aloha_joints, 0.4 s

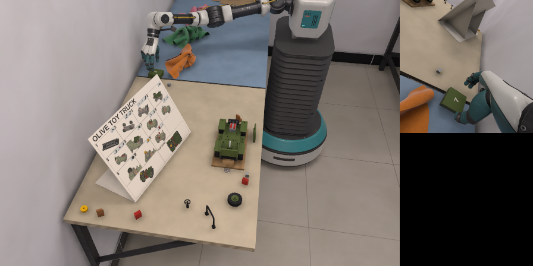R joints 52 72 42 71 -77 -39, 408 -775 853, 0 0 -100, 99 -12 0, 69, tips 15 5 124, 24 89 125, 6 89 125, -10 40 66, -21 39 60. Torso joints 191. Base. Camera 1900 -265 1877, -70 -13 -70, -17 98 -1
[0.912, 1.255, 0.738, 1.245, -1.336, -0.688, 0.72, 0.015, 0.005, 0.124, 0.024, 0.089, 0.125, 0.006, 0.089, 0.125, -0.010, 0.040, 0.066, -0.021, 0.039, 0.060, 0.191, 0.000, 0.000, 0.000]

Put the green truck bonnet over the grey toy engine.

[0.844, 1.262, 0.758, 1.294, -1.300, -0.676, 0.72, 0.015, 0.005, 0.124, 0.024, 0.089, 0.125, 0.006, 0.089, 0.125, -0.010, 0.040, 0.067, -0.021, 0.039, 0.060, 0.191, 0.000, 0.000, 0.000]
